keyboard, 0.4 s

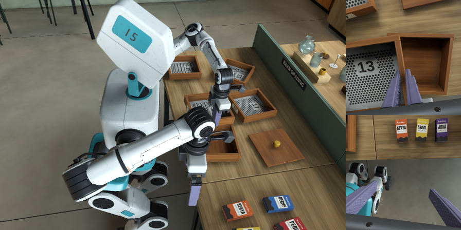R 83 747 469, 0 100 0, 2 0 -100, 128. L 225 921 888, 0 100 -1, 21 0 -98, 11. Base. Camera 1029, 3 70 71, 100 -4 0

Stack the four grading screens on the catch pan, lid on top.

L> d10 r7 s87 e6 x10
